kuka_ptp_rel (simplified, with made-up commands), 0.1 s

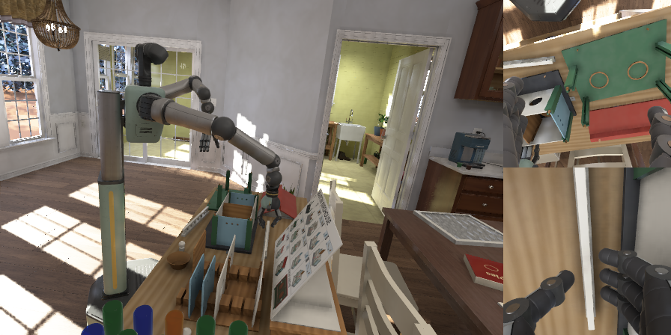R joints 84 46 -123 55 -56 17 -46, 580 -499 96, -1 0 -100, -88 48 1, 26, tips 0 -23 145, 23 21 147, 0 21 146, -23 21 146. L joints 114 22 -102 124 -69 9 54, 425 19 359, 11 -13 -99, 75 66 -1, 126, tips 0 76 145, 23 -74 147, 0 -74 147, -23 -74 147. Torso joints 798. Base. Camera -32 -1571 709, 41 87 -27, 91 -40 9

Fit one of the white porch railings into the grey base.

R: PTP_REL {A1 -1.05, A2 -0.66, A3 0.03, A4 -1.21, A5 0.70, A6 0.32, A7 -0.10}
R: GRIP(26.0)
L: PTP_REL {A1 0.01, A2 -0.01, A3 0.00, A4 -0.05, A5 -0.01, A6 0.04, A7 -0.04}
